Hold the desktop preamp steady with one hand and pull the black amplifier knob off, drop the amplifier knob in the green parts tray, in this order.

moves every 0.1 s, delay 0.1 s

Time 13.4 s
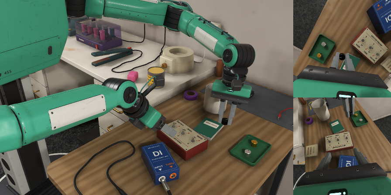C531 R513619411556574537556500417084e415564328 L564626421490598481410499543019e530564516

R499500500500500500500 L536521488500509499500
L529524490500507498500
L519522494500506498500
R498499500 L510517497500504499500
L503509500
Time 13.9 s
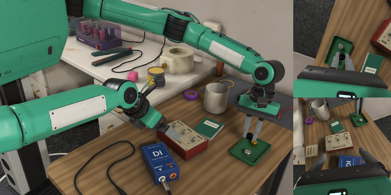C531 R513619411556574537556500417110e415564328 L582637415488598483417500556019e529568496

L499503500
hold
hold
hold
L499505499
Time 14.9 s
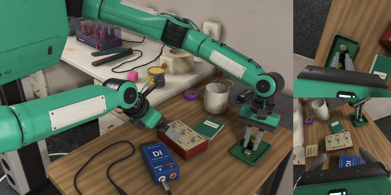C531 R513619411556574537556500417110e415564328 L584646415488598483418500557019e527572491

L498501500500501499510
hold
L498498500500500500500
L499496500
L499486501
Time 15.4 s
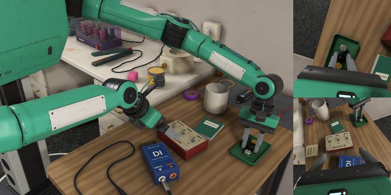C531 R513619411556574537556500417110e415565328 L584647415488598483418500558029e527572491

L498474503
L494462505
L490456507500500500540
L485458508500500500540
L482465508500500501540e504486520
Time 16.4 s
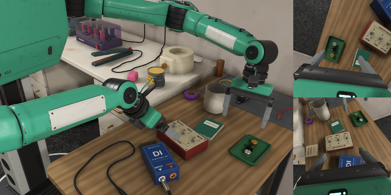C531 R513619411556574537556500417110e415565328 L575622420489598483418501557110e531561508

hold
hold
hold
hold
hold
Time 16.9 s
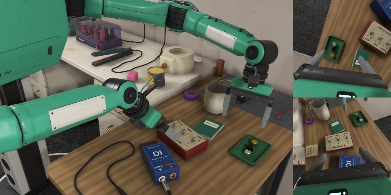C531 R513619411556574537556500417110e415565328 L575622420488598483418500557110e531561508

hold
hold
hold
hold
hold
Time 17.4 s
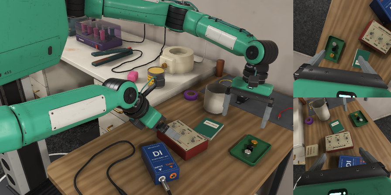C531 R513619411556574537556500417110e415565328 L575622420488598483418500557110e531561508

done
